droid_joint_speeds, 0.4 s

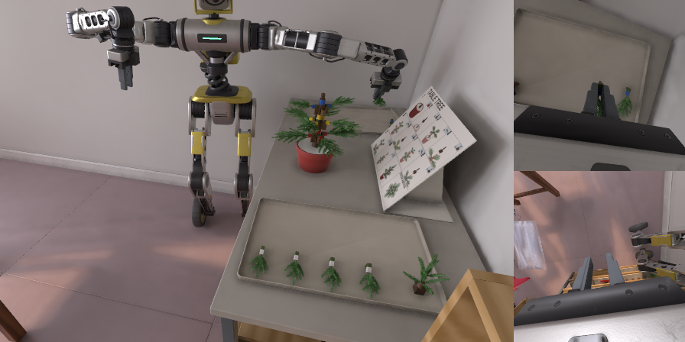R joints 107 54 -91 111 100 -107 -26, 396 -252 1050, -2 -16 -99, -99 12 0, 25. L joints 95 42 102 66 -132 -71 -100, 87 711 929, -52 -1 -86, 2 100 -3, 8. Torso joints 400. Base. Camera 1374 242 1376, -83 -4 -56, -5 100 1

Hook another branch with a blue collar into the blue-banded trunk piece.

[0.00, 0.00, 0.00, 0.00, 0.00, 0.00, 0.00, 0.77, 0.43, -0.49, -0.43, 0.37, -0.01, -0.35, 0.03, 1.00, 0.002, 0.000, 0.000, 0.000]
